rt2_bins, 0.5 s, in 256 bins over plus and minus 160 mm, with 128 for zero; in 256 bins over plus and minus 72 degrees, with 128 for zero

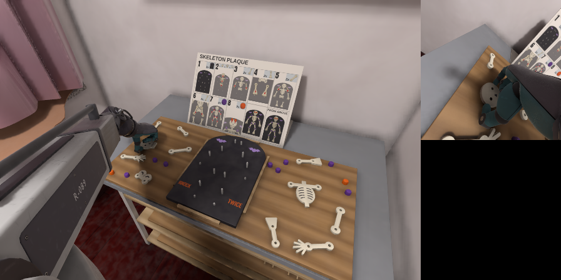R 458 538 775, 0 -1 -100, 96 27 0, 26, tips 16 15 107, 16 80 107, 6 33 79, -8 29 71, -17 31 63. Base. Camera 194 -149 1382, 49 57 -66, 72 -69 -6

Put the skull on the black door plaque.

0 129 127 148 128 128 128 224 128 128 128 128 128 128 128 129 127 128 128 127 128 128 127 128 128 128
